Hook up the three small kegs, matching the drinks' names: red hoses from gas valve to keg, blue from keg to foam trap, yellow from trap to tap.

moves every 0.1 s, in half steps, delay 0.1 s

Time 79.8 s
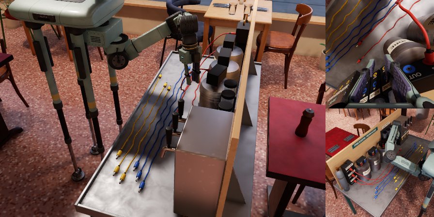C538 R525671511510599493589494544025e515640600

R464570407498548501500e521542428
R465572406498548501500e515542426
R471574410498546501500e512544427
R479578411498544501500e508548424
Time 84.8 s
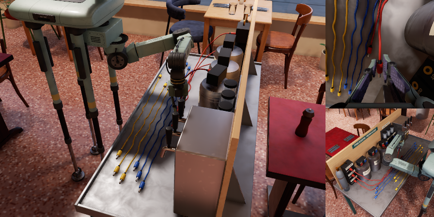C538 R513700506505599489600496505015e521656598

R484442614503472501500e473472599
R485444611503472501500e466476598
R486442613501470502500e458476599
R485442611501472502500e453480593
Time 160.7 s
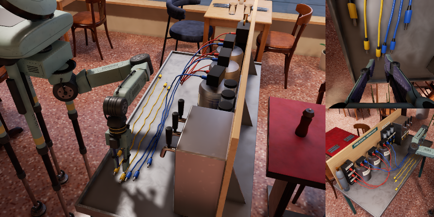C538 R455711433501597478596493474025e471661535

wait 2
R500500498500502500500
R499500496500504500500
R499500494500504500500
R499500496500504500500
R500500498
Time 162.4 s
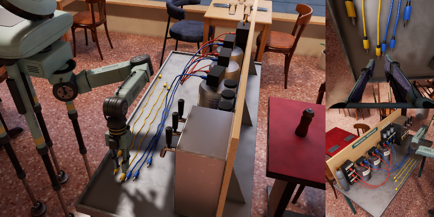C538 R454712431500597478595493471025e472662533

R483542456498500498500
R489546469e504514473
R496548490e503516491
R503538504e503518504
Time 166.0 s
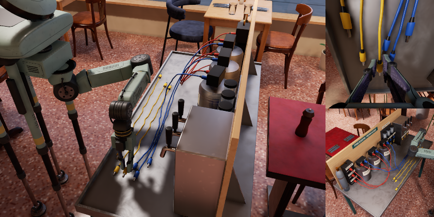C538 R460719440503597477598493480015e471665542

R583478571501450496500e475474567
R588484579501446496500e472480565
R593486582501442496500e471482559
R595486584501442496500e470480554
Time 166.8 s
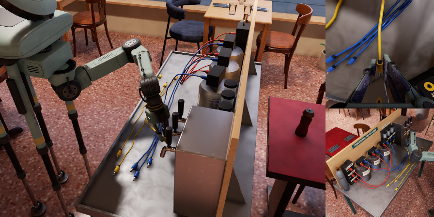C538 R499711474522597490580488559015e460657566

R592488580503444495500e489482508
R590486578503444495500e494486501
R589488572504448497500e501488492
R583490557504458497500
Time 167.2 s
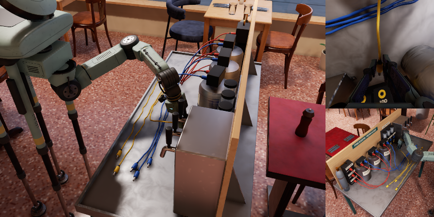C538 R522708494525597504544486589015e458654568

R573492537502468498500
R556496517502482498500
R541498503502492498500
R522500496
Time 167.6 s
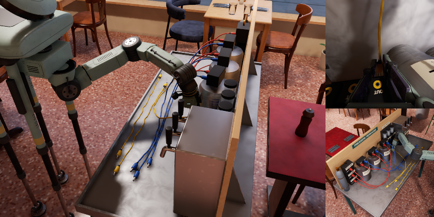C538 R534707500524597509529484595015e460654564

R511500494
hold
hold
hold
hold
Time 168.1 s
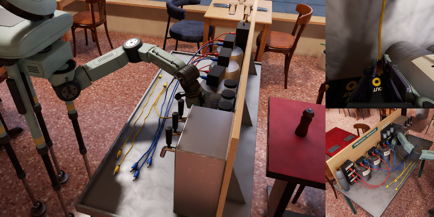C538 R536707499525596509528484595015e462655561

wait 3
R504500497
R505500495
R509500492
R512500490500502502500
R514500489
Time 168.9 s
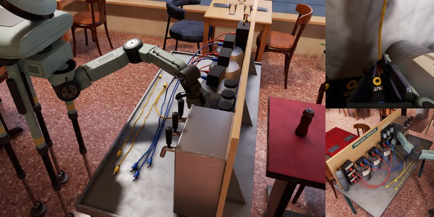C538 R537707498525596509528484595015e462655560

R515500491e507496483
R515500491500502500500e507496483
R515500491
R519500491
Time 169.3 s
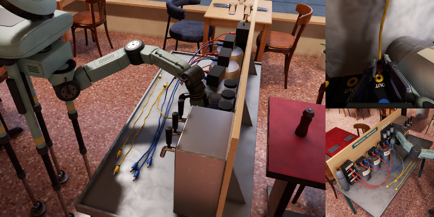C538 R541707496524597509530484594015e464655556

R521500492
R517500493
R513498496
R508498497
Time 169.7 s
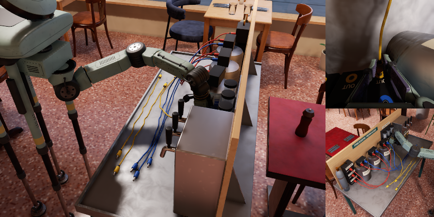C538 R545707494523597509530484594015e466656551

hold
hold
hold
R508498497
R511498494
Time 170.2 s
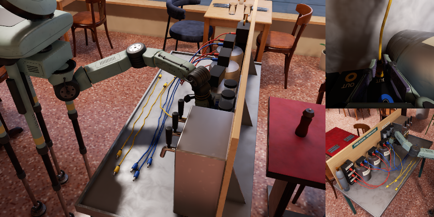C538 R545707494523597509530484594015e466656551

R517498493
R521498492499502496500
R523498490497502492500
R523498490
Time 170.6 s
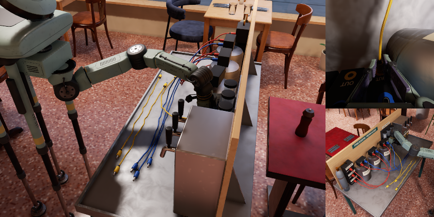C538 R547707494522597509530484594015e467657548

R519498493
hold
R513498494499502494500
R508498497500500498500
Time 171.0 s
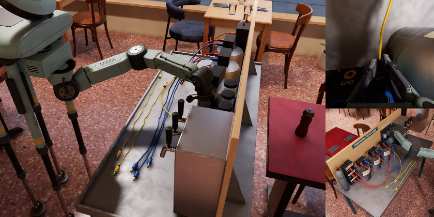C538 R548707493522597509530484594015e468657548

R502498498500500500500
R498498500
R496498501500502500500e498494502
Re498492500
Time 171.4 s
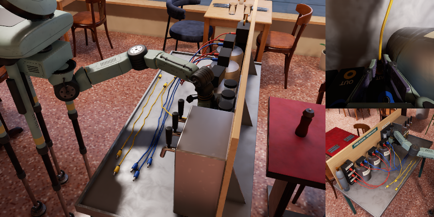C538 R548707493522597509530484594015e468657548

hold
hold
R500500500500500500500
hold
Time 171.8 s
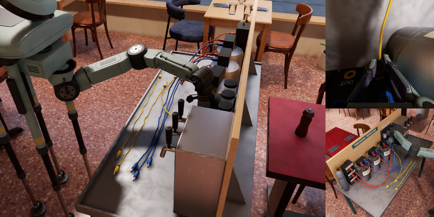C538 R548707493522597509530484594015e467656548

hold
hold
R498500500500500500510
R498500500500500500509
hold
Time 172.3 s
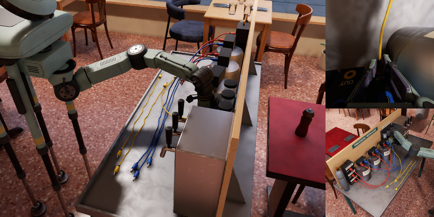C538 R548707494522597509530484594017e467657548

hold
R500498500
R496494501500500502500
R490490500
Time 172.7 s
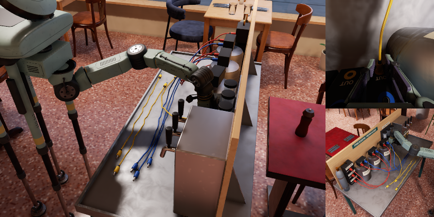C538 R548707494522597509530484594025e467656548

R481482497500502500500
R470476493500508500500
R451476484500516500500
R431484473498524500500
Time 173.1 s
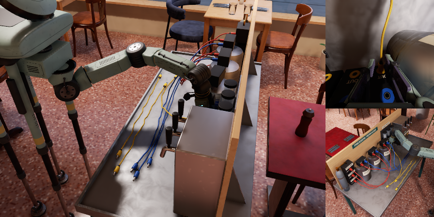C538 R543703493522597509533484593025e466654550

R414496460498536502500e482490537
R404506449498544502500e482492536
R397510442496548503500
R393514441496552503500
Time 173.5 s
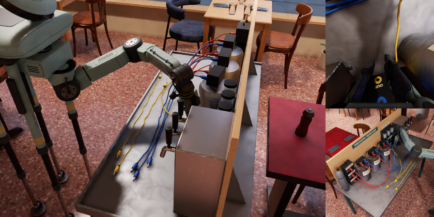C538 R523702483524597500559485579025e461653560

R395514442496550503500e497514517
R391514439497552505500e499510508
R391514441497552505500e504512499
R393514441497552505500e509516492
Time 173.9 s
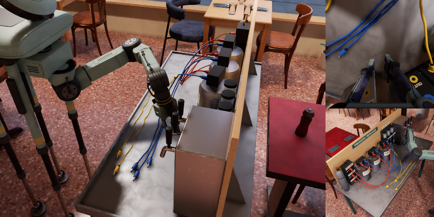C538 R502704471521597491582487556025e461654562

R393514443499550504500e513518484
R391514441499550504500e518518475
R393514441497550505500e519516466
R395514440497552505500e521516456
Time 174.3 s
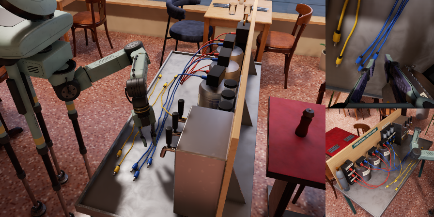C538 R478707459514597483597489521025e464657559

R395514444499550504500e522514450
R407512451499544504500e520510448
R422510458499536504500
R444506469498528502500
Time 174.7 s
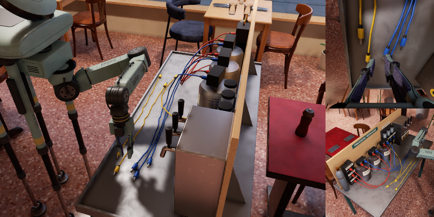C538 R456710446505597478598491484025e468660549

R466504481500516502500
R485502492500506502500
hold
hold
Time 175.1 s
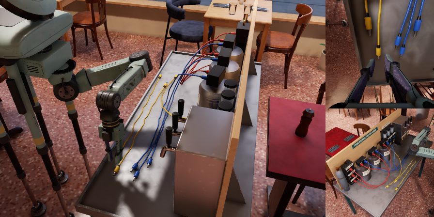C538 R447711442500597477595493470025e470661542

hold
hold
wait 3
R503510504
R504522510
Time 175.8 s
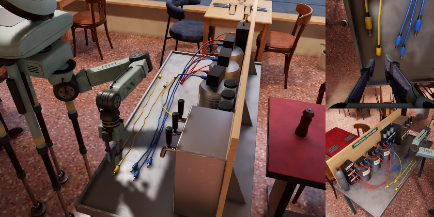C538 R447711442500597477595493470025e470661542

R507542517
R509556519e498524527
R506556513
R503548506
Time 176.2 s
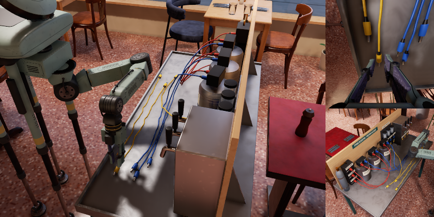C538 R449721445500597477595493470025e470667547

R500530500
R500514500
hold
hold
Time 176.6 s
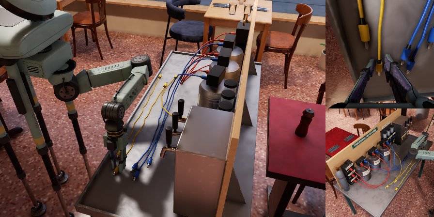C538 R449727445500597477595493470025e470669547

R498504500500500500490
R498504500500500500490
R500504500500500500490
R498504500500500502478
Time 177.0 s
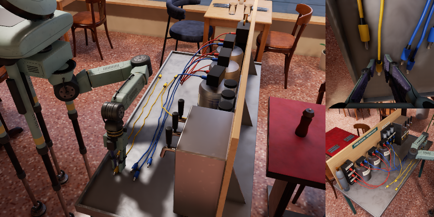C538 R449727445501597477595492470017e470669547

hold
hold
hold
hold
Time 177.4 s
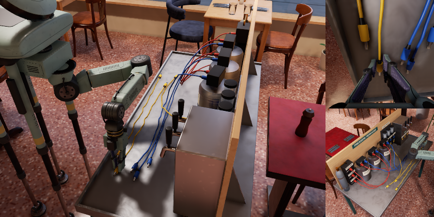C538 R449727445501597477595492470016e470669547

hold
hold
R498498500
R498492502
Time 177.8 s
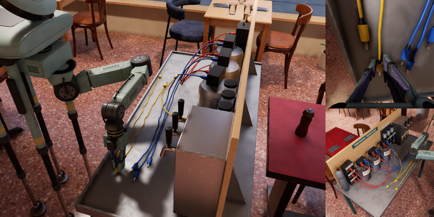C538 R449727445500597477595493470015e470669547

R505476503500498500500
R511464504500494500500
R530458511500482500500
R550460520502472500500e488472526
